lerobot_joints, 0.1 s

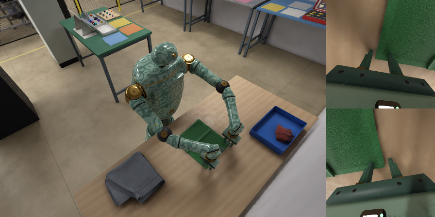R joints 74 6 -68 44 93 -105 -25, 605 -108 821, -3 -1 -100, 100 4 -3, 42. L joints 86 12 -100 50 115 -88 -24, 598 128 819, -3 1 -100, -100 -1 3, 42. Torso joints 309. Base. Camera 838 -603 1975, -53 40 -75, 66 75 -6
{"right_j1.pos": 73.9, "right_j2.pos": 5.9, "right_j3.pos": -68.1, "right_j4.pos": 43.7, "right_j5.pos": 93.3, "right_j6.pos": -104.9, "right_j7.pos": -24.7, "right_grip.pos": 39, "left_j1.pos": 85.6, "left_j2.pos": 11.9, "left_j3.pos": -99.8, "left_j4.pos": 50.0, "left_j5.pos": 115.2, "left_j6.pos": -88.4, "left_j7.pos": -24.4, "left_grip.pos": 38, "t1.pos": 309.3, "forward.pos": 0.0, "left.pos": 0.0, "turn_left.pos": 0.0}

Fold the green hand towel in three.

{"right_j1.pos": 73.6, "right_j2.pos": 5.6, "right_j3.pos": -68.2, "right_j4.pos": 42.9, "right_j5.pos": 92.6, "right_j6.pos": -103.9, "right_j7.pos": -25.5, "right_grip.pos": 39, "left_j1.pos": 84.9, "left_j2.pos": 11.6, "left_j3.pos": -99.7, "left_j4.pos": 49.2, "left_j5.pos": 114.6, "left_j6.pos": -87.8, "left_j7.pos": -25.0, "left_grip.pos": 38, "t1.pos": 309.3, "forward.pos": -0.1, "left.pos": 0.0, "turn_left.pos": 0.0}
